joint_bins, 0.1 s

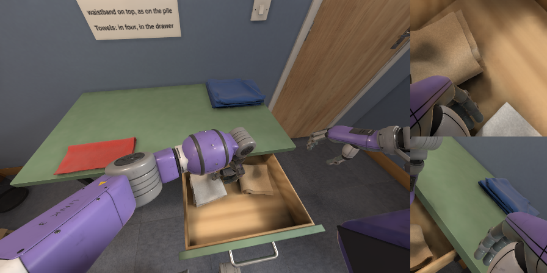R joints -35 64 60 118 -85 49 154, 374 -423 872, 8 3 -100, 90 42 9, 50, tips 15 14 124, 21 79 125, 4 80 126, -12 80 122. L joints 87 -9 -86 68 55 -88 -13, 406 -112 709, 0 64 -77, 0 77 64, 50, tips 15 -14 124, 21 -80 125, 4 -80 126, -12 -80 122. Torso joints 369. Base. Head -9 49. Camera 182 -12 1245, 65 -10 -75, -15 -99 0

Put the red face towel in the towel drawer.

128 128 128 128 128 128 128 134 128 128 128 128 128 128 128 128 128 128 128 128 132 134 126 138 135 138 133 134 128 128 128 128 128 128 128 128 128 128 128 128 128 128 128 128 128 128
